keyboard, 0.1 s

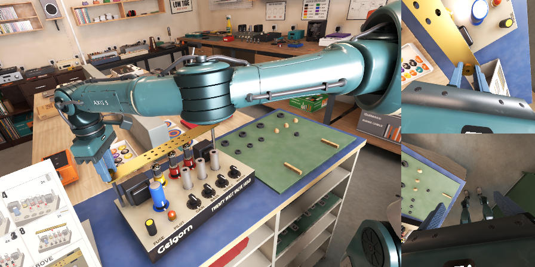R 622 219 754, 0 100 0, 98 0 -21, 110. L -281 354 437, 0 100 1, -9 1 -100, 25. Base. Camera 542, -6 52 85, 99 12 0

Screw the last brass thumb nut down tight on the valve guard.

L> e1 x11
